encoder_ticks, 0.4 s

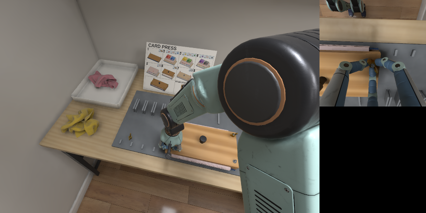R joints -35 30 120 -9 25 -20, 330 245 77, 0 0 -100, 46 89 0, 11, tips 0 -14 145, 12 7 145, -11 6 145. Torso joints 293. Base. Camera 45 226 738, 60 14 -79, 23 -97 0
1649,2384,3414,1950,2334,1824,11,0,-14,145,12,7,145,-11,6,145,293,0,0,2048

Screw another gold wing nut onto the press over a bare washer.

1646,2388,3415,1950,2331,2410,0,0,-4,140,-1,-4,136,1,1,139,293,0,0,2048
